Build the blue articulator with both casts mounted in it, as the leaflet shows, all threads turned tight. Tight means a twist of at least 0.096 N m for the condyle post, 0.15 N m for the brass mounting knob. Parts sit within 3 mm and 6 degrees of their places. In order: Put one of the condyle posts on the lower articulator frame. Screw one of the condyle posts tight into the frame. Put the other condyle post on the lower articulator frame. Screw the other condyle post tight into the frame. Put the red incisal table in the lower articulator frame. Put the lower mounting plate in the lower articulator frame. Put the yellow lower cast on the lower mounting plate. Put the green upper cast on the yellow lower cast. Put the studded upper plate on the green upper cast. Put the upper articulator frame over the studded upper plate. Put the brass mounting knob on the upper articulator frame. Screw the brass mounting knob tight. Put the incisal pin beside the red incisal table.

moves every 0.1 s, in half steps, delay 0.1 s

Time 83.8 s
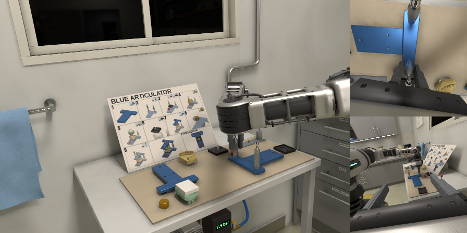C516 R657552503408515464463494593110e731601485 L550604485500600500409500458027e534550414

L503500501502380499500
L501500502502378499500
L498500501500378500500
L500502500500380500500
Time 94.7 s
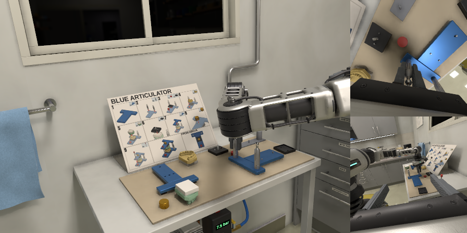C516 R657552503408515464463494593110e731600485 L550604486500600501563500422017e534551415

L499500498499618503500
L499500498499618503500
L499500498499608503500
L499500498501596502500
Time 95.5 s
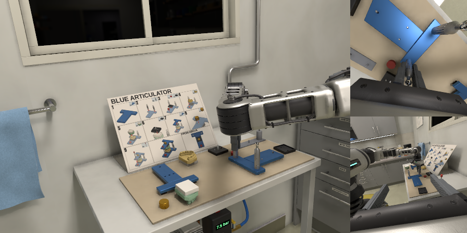C516 R657552503408515464463494593110e731600485 L550604485500600501430500429018e534551414

L500500500500534500500
hold
hold
hold
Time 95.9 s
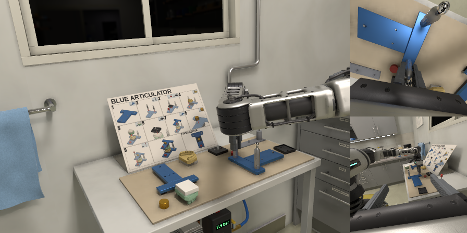C516 R657552503408515464463494593110e731600485 L550604485499600501417500444017e534551414

hold
L500500500500502500512
hold
hold
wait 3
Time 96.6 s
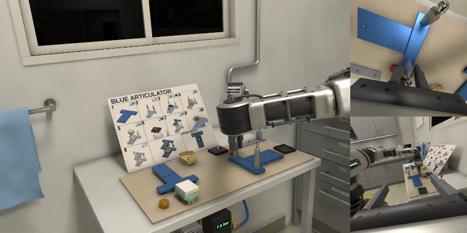C516 R657552503408515464463494593110e731600485 L550604485500600501417500445029e534551414

L500480500
L500458500
L500440500
L500434500498498501523
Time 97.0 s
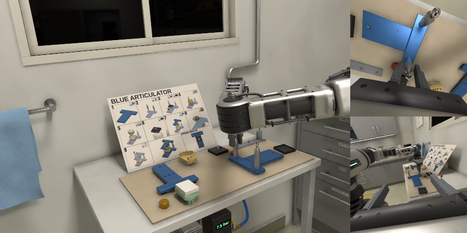C516 R657552503408515464463494593110e731600485 L550597485500600501417500445029e534549414

L500442504498486501500e499478510
L501456506499472498500
L500472509500458500500
L501484513500446500500
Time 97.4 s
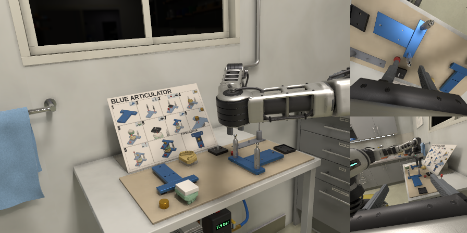C516 R657552503408515464463494593110e731601485 L550586486499600500429500430052e534545417

L501490513500440500500
L502492512500438500500
L502492512500438500500
L501492513500438500500
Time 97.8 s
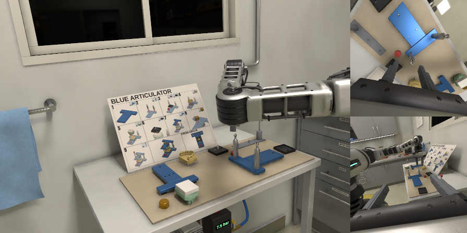C516 R657552503408515464463494593110e731601485 L550585489499600500467500406052e534545420

L501494513500440500500
L501496513500440500500
L503498514500438500500
L502498512500438500500
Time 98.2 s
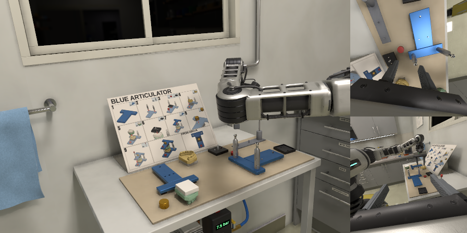C516 R657552503408515464463494593110e731601485 L550584491500600499506499400052e535545423

L502500512500440500500
L502502512500440500500
L501510513500438500500
L501520513501438502500
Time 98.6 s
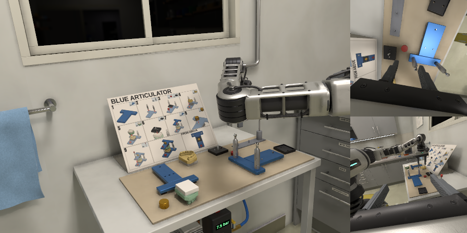C516 R657552503408515464463494593110e731601485 L551584495500600499554499416052e536546426

L502534512501438502500
L502544512500440500500
L501548513500440500500e503512505
L501550513500438500500
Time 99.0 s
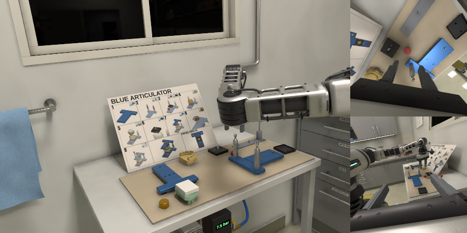C516 R657552503408515464463494593110e731601485 L551591497500600499583500444052e537549428

L502548512500438500500
L502546512500442500500
L500538509501456502500
L501526506501470502500
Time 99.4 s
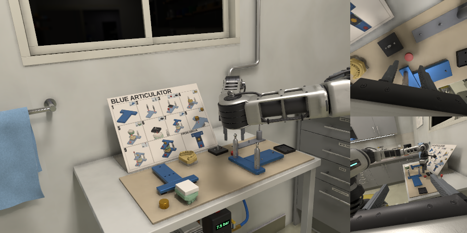C516 R657552503408515464463494593110e731601485 L552602500500600499599500487052e538553430

L502512503500484500500
L501504502502494499500
L500500500
hold
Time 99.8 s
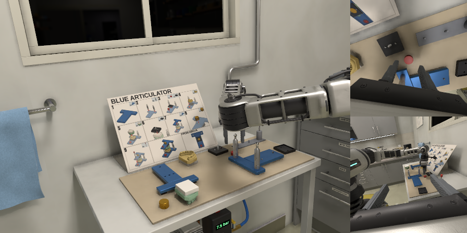C516 R657552503408515464463494593110e731601485 L552604500500600500600500495052e538553430

hold
L500516500
L500534500500502500500
L501546497
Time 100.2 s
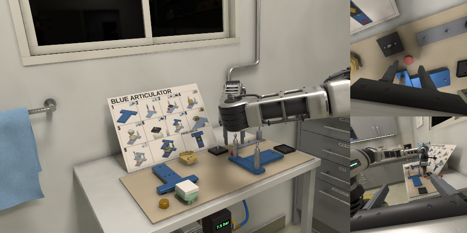C516 R657552503408515464463494593110e731601485 L552608500500600500600500494052e538555430

L500548500
L500540500
L500526500
L500514500
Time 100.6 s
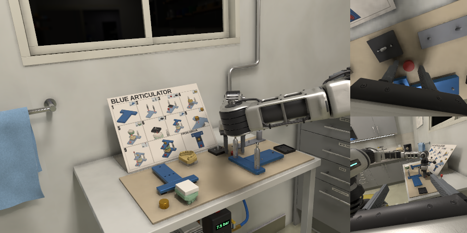C516 R657552503408515464463494593110e731601485 L552615500500600500600500494052e539557429

hold
hold
hold
L500498500500500500460
L500500500500500500460
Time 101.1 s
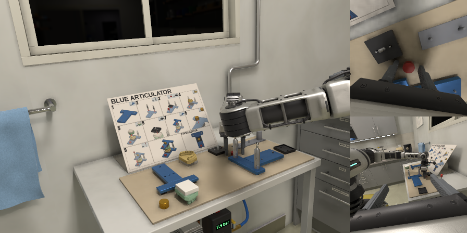C516 R657552503408515464463494593110e731601485 L552616500500600500600500494052e539558429

L500500500500500500460
L499500498500500500490
L500490500500500500490
L500474500500500500490
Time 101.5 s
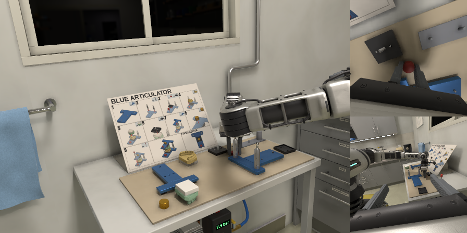C516 R657552503408515464463494593110e731601485 L552616500500600500600500494029e539558429

L500462500
L500460500
L500468500
hold
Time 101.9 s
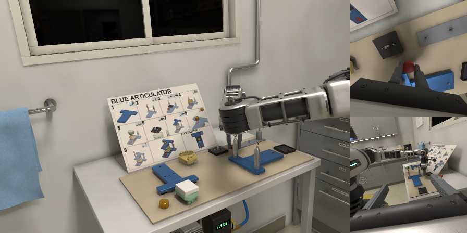C516 R657552503408515464463494593110e731601485 L552608500500600500600500494029e538555429

hold
hold
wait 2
L518494495
L539486487
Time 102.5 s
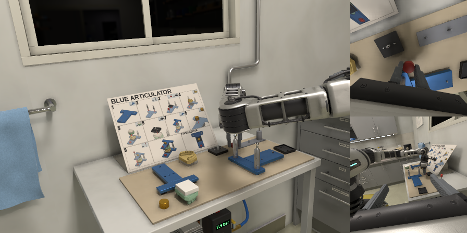C516 R657552503408515464463494593110e731601485 L552608500500600500600500494029e538555429

L563480478
L583480472498498501500
L594486468
L596494467499498498500
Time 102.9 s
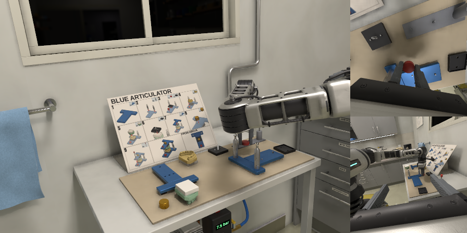C516 R657552503408515464463494593110e731601485 L564604496500600500600500494029e538555429

L588508469
L575520474
L549528484
L521530493
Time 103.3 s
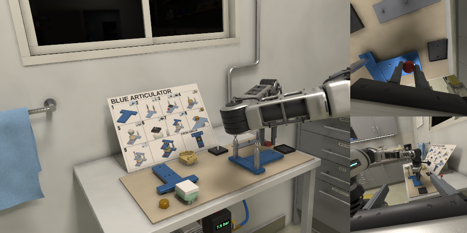C516 R657552503408515464463494593110e731601485 L583605489500600500600500495029e540557432

L506522499
hold
hold
hold
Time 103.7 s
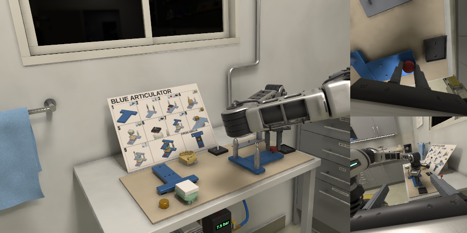C516 R657552503408515464463494593110e731601485 L586610489500600499600500495029e541560433

hold
L497502499
L498506501
L498510501502498499500
L500512500
L500510500500500500500
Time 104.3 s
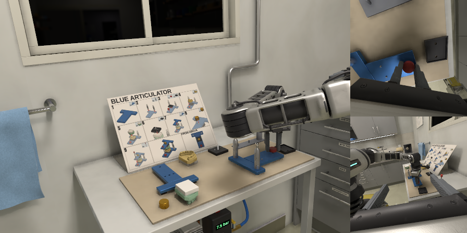C516 R657552503408515464463494593110e731601485 L586611489501600500600499496029e540560432

L498512501
L498508501
hold
hold
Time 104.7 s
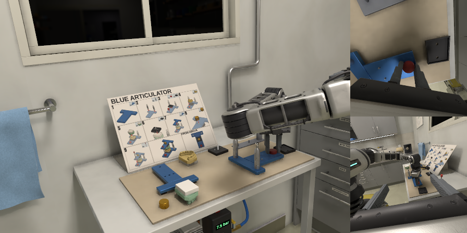C516 R657552503408515464463494593110e731601485 L586612489501600500600499495029e541561432

hold
hold
hold
L500500500
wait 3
L500500500500500500512
hold
hold
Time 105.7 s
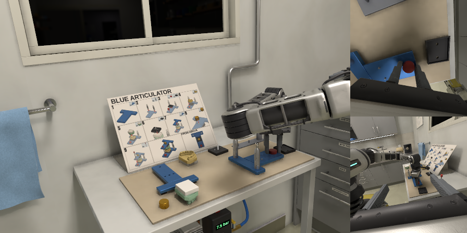C516 R657552503408515464463494593110e731601485 L586612489501600500600499496041e541561432

hold
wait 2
L498482501
L502464503500498500531
L517454514504486500500
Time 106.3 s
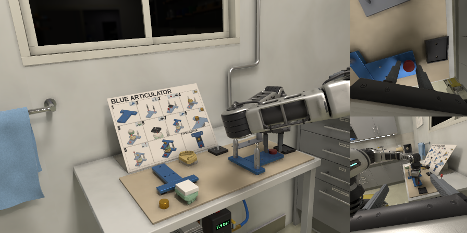C516 R657552503408515464463494593110e731601485 L586609489501600500600499496058e540559433

L538460527510472501500
L556476542514458501500
L566494548515450503500
L557504541514456504500
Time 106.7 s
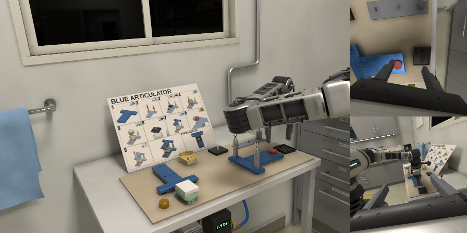C516 R657552503408515464463494593110e731601485 L596603497498600509597500524072e546560443

L540508530509468504500
L519506514505484502500
hold
L500500500
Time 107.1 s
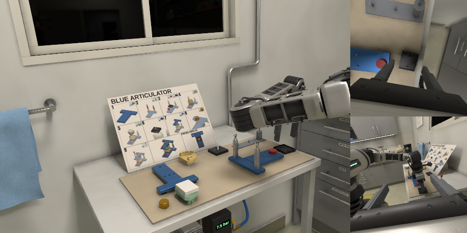C516 R657552503408515464463494593110e731601485 L602604501495599513592500538072e550562448

hold
hold
hold
L500516500
L501532502
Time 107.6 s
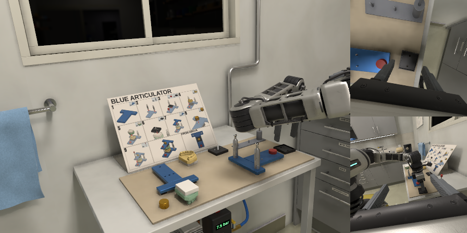C516 R657552503408515464463494593110e731601485 L602605501495599513593500538072e550562448

L499544503
L499546503
L499538503
L501526502
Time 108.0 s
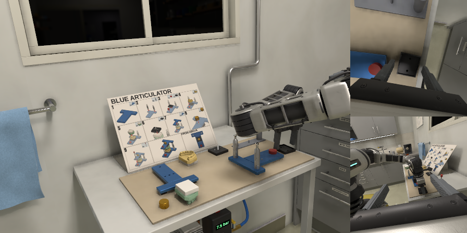C516 R657552503408515464463494593110e731601485 L602614501495599513593500538072e551566447

hold
L500504500
hold
hold
L500500500500500500460
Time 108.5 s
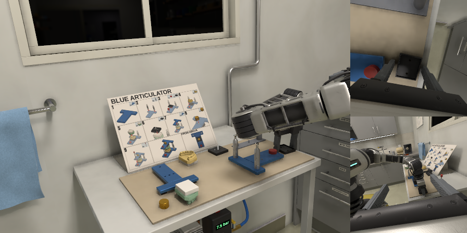C516 R657552503408515464463494593110e731601485 L602616502495599513593500538072e551567447

L500500500500500500460
L500500500500500500460
L500500500500500500490
L500490500500500500490
L500472500500500500490
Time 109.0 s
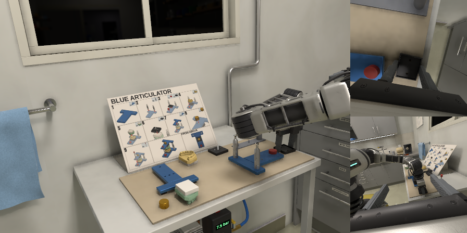C516 R657552503408515464463494593110e731601485 L602616502495599513593500538054e551567447

L500460500
L500460500
L500470500
L500486500
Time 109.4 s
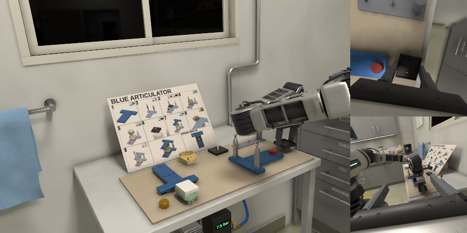C516 R657552503408515464463494593110e731601485 L602609502495599513593500538054e550564448

L500496500
hold
hold
hold
L482494489500498500500
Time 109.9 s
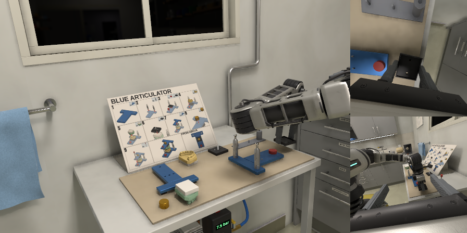C516 R657552503408515464463494593110e731601485 L602607501495599513593500538054e550563448

L461486476
L438480459500496500500
L421480448500492500500
L411486442497492499500
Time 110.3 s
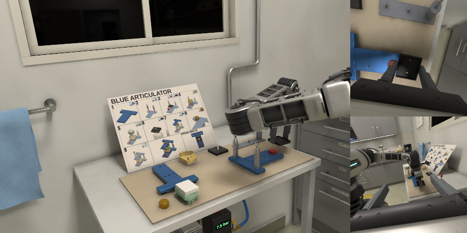C516 R657552503408515464463494593110e731601485 L590603494495599513591499541054e542560436

L410496441497492499500
L417510446500492500500
L428520453500494500500
L453530469
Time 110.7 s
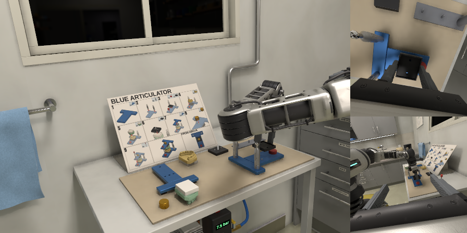C516 R657552503408515464463494593110e731601485 L572605482494599513589499546054e535556415

L478532485498498501500
L494522497
L500508500
hold
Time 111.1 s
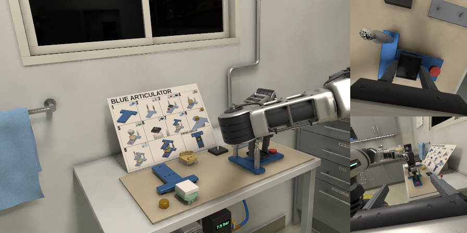C516 R657552503408515464463494593110e731601485 L569609480494599512589500547054e535556412

hold
L500500500
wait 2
L500502500
L500506500
L500510500502502499500
L500512500
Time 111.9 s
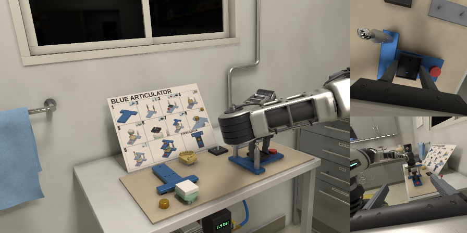C516 R657552503408515464463494593110e731601485 L569610480494599512589500546054e535557412

L500512500
L501508502
L500504500
L500504500
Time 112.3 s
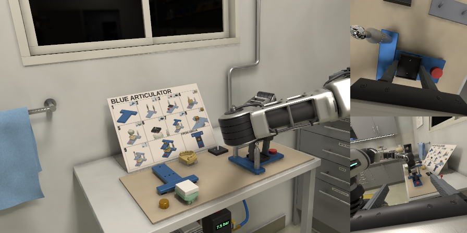C516 R657552503408515464463494593110e731601485 L569612480494599513589500546054e535557412

hold
hold
L500500500500500500500
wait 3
L500500500500500500511
hold
hold
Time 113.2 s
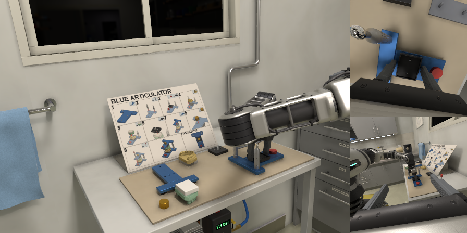C516 R657552503408515464463494593110e731601485 L569612480494599513589500546065e535557412

hold
L500482500
L499462498500500500516
L487446501
L470438503500498500500
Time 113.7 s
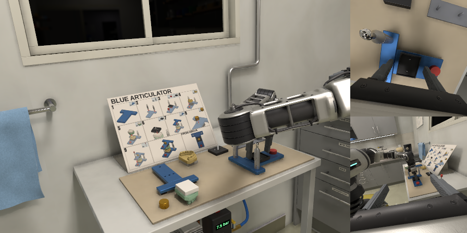C516 R657552503408515464463494593110e731601485 L569608480494599513589500546081e535556412

L447432507
L431428511499496498500
L424428512
L421434514498496501500
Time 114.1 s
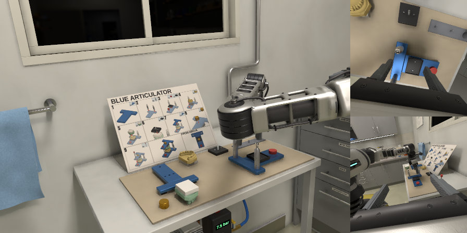C516 R657552503408515464463494593110e731601485 L559594482494599513588499547081e534551409

L412452515
L404474517501496502500
L399496515500496500500
L399512515500496500500
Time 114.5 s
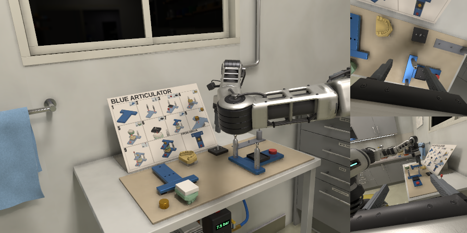C516 R657552503408515464463494593110e731601485 L537583485494599512587499550081e533547410

L406536516501496502500
L415558516501496502500
L420568513499496503500
L424568512499496503500
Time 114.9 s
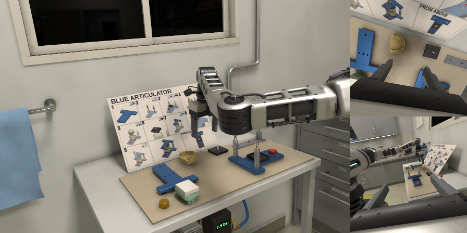C516 R657552503408515464463494593110e731601485 L517591488494599512585499552081e534550413

L441554510
L460536506501498502500
L480520505
hold
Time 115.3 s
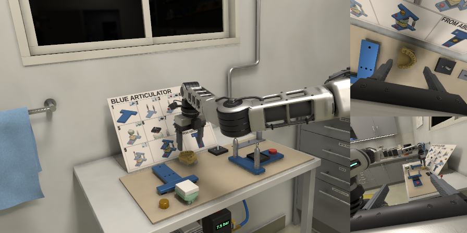C516 R657552503408515464463494593110e731601485 L506601490493599511584500554081e535552416

hold
hold
hold
L500514500
